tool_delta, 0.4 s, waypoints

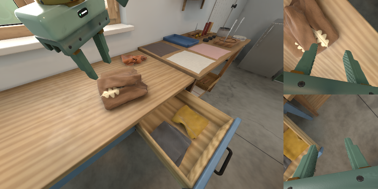R 499 116 303, 4 96 28, 99 -8 11, 51. L -103 116 211, 2 97 24, -38 23 -89, 48. Base. Head -6 46. Camera 1130, 0 72 70, 100 0 0

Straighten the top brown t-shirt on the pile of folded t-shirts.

R500499499500500500500 L500501499500500500500 B527507628
